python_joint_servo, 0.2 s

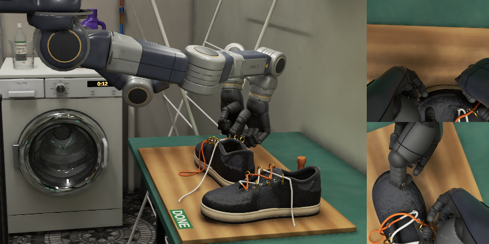R joints -6 79 -78 30 83 -94 5, 529 1 86, -66 -28 -70, 55 45 -70, 2, tips 18 34 105, 19 58 106, 6 43 72, -10 40 64, -21 39 58. L joints 12 54 -29 58 46 -109 59, 532 90 88, -57 -60 -57, -52 -27 81, 9, tips 17 -30 106, 18 -64 108, 6 -43 74, -10 -40 66, -21 -39 60. Torso joints 583. Base. Camera 68 -1384 526, 22 94 -25, 98 -22 3
right.servo_j([-0.108, 1.382, -1.366, 0.530, 1.452, -1.636, 0.080])
right.gripper.move(0.002)
right.move_thumb(0.018, 0.034, 0.105)
right.move_index(0.019, 0.058, 0.106)
right.move_middle(0.006, 0.043, 0.072)
right.move_ring(-0.010, 0.040, 0.064)
right.move_little(-0.021, 0.039, 0.058)
left.servo_j([0.213, 0.941, -0.514, 1.015, 0.795, -1.901, 1.021])
left.gripper.move(0.009)
left.move_thumb(0.017, -0.030, 0.106)
left.move_index(0.018, -0.064, 0.108)
left.move_middle(0.006, -0.043, 0.074)
left.move_ring(-0.010, -0.040, 0.066)
left.move_little(-0.021, -0.039, 0.060)
torso.move(0.583)
base.move(0.000, 0.000, 0.000)

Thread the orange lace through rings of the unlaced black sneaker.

right.servo_j([-0.106, 1.382, -1.366, 0.531, 1.452, -1.636, 0.079])
right.gripper.move(0.000)
right.move_thumb(0.018, 0.037, 0.106)
right.move_index(0.019, 0.055, 0.108)
right.move_middle(0.006, 0.043, 0.074)
right.move_ring(-0.010, 0.040, 0.066)
right.move_little(-0.021, 0.039, 0.060)
left.servo_j([0.213, 0.941, -0.514, 1.014, 0.795, -1.901, 1.021])
left.move_thumb(0.017, -0.029, 0.106)
left.move_index(0.017, -0.065, 0.108)
left.move_middle(0.006, -0.043, 0.075)
left.move_little(-0.021, -0.039, 0.059)
